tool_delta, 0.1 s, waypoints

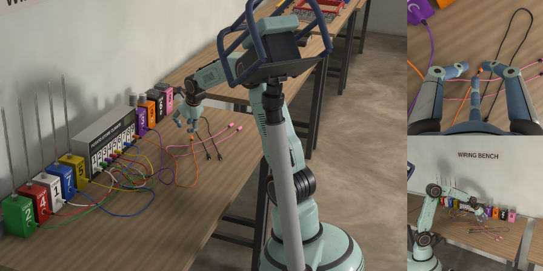R -38 929 1953, -16 88 45, 99 12 12, 29, tips 0 -23 147, 19 12 146, -19 11 146. Base. Camera 1005, 1 45 90, 100 -3 0

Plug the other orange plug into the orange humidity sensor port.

R497533524492500515501t500500499i500500500m499500500 B500500500
